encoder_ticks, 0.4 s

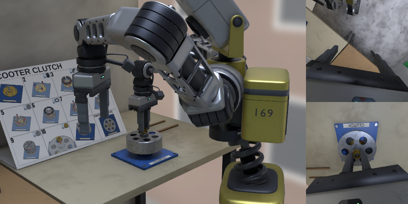R joints 98 63 -105 127 -91 82 -97, 344 -230 112, 0 0 -100, 33 94 0, 21. L joints -14 129 34 123 -50 82 -133, 319 248 296, 0 0 -100, 0 100 0, 110. Torso joints 432. Base. Camera -76 1138 618, 26 -92 -28, -96 -27 -1
3168,2762,852,3496,1010,2977,948,21,1894,3513,2439,3451,1480,2982,534,110,432,0,0,2048

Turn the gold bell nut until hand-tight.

3162,2766,865,3499,1011,2982,1511,0,1896,3514,2442,3447,1484,2986,532,110,430,0,0,2048
